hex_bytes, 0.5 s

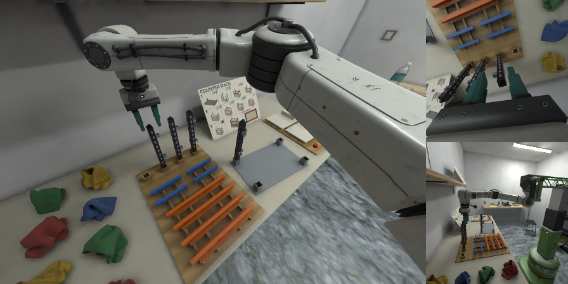R -212 292 402, 0 100 -1, -87 0 -50, 43. Base. Head -37 43. Camera 595, 0 68 73, 100 0 0

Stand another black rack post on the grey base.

6758278227FA7F168B8C3800800800800800
